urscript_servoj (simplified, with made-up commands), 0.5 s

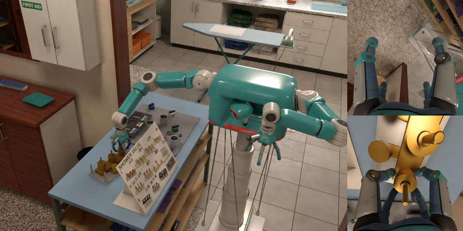R joints 4 81 -29 77 86 -63 122, 309 -654 72, 1 0 -100, -65 -76 0, 51, tips 0 -33 123, 32 0 123, 0 32 123, -32 0 123. L joints 87 49 -59 110 -79 102 -10, 396 141 390, 0 0 -100, 0 -100 0, 126, tips 0 73 123, 73 0 123, 0 -73 123, -73 0 123. Torso joints 562. Base. Camera 1620 228 1348, -77 -33 -55, -40 91 2
right: servoj([0.0630, 1.4081, -0.5019, 1.3461, 1.4986, -1.0965, 2.1314])
right: rq_move(151)
right: set_thumb([0.000, -0.033, 0.123])
right: set_index([0.032, 0.000, 0.123])
right: set_middle([0.000, 0.032, 0.123])
right: set_ring([-0.032, 0.000, 0.123])
left: servoj([1.5218, 0.8518, -1.0296, 1.9122, -1.3740, 1.7756, -0.1678])
left: rq_move(0)
left: set_thumb([0.000, 0.073, 0.123])
left: set_index([0.073, 0.000, 0.123])
left: set_middle([0.000, -0.073, 0.123])
left: set_ring([-0.073, 0.000, 0.123])
set_torso([0.562])
set_base([0.000, 0.000, 0.0000])

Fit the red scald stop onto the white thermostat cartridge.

right: servoj([0.0579, 1.4269, -0.4938, 1.3604, 1.5125, -1.1041, 1.9850])
right: rq_move(145)
right: set_thumb([0.000, -0.034, 0.123])
right: set_index([0.035, 0.000, 0.123])
right: set_middle([0.000, 0.034, 0.123])
right: set_ring([-0.034, 0.000, 0.123])
set_base([0.000, 0.000, -0.0003])
